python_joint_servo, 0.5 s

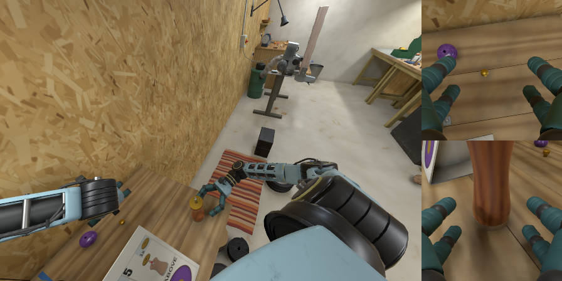R joints 10 58 -47 84 141 -67 -30, 340 -184 42, -6 96 -29, 100 7 0, 75, tips 19 -46 131, 19 45 131, -19 45 132, -19 -45 131. L joints 112 23 -125 118 63 -74 -147, 481 108 195, 53 21 -82, 37 -93 0, 76, tips 19 46 131, 19 -46 131, -19 -46 131, -19 46 131. Torso joints 818. Base. Camera 121 -50 664, 59 -43 -68, -59 -81 0
right.servo_j([0.168, 1.015, -0.827, 1.461, 2.458, -1.168, -0.530])
right.gripper.move(0.075)
right.move_thumb(0.019, -0.046, 0.131)
right.move_index(0.019, 0.045, 0.131)
right.move_middle(-0.019, 0.045, 0.132)
right.move_ring(-0.019, -0.045, 0.131)
left.servo_j([1.962, 0.404, -2.173, 2.067, 1.105, -1.297, -2.574])
left.gripper.move(0.076)
left.move_thumb(0.019, 0.046, 0.131)
left.move_index(0.019, -0.046, 0.131)
left.move_middle(-0.019, -0.046, 0.131)
left.move_ring(-0.019, 0.046, 0.131)
torso.move(0.818)
base.move(0.000, 0.000, 0.000)

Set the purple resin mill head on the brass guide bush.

right.servo_j([0.168, 1.013, -0.828, 1.458, 2.458, -1.168, -0.531])
right.move_middle(-0.019, 0.045, 0.131)
left.servo_j([1.722, 0.448, -2.257, 1.881, 0.939, -1.435, -2.310])
left.move_middle(-0.019, -0.047, 0.131)
